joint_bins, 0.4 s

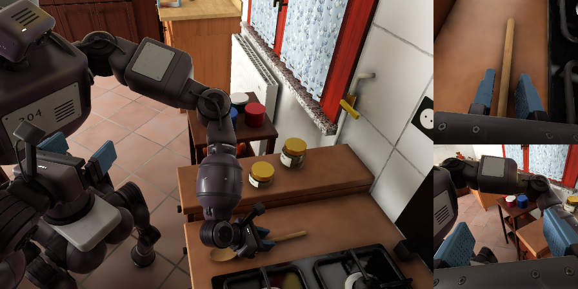R joints 55 39 -5 124 -58 68 -34, 495 -77 430, -29 95 -7, 95 30 4, 94. L joints 89 33 -98 72 -148 87 127, 777 184 23, 56 63 -54, 75 -66 -1, 30. Torso joints 168. Camera 911 -270 776, -42 63 -65, 83 55 0

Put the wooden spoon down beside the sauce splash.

128 128 128 128 128 128 128 255 131 132 129 135 130 132 128 109 128
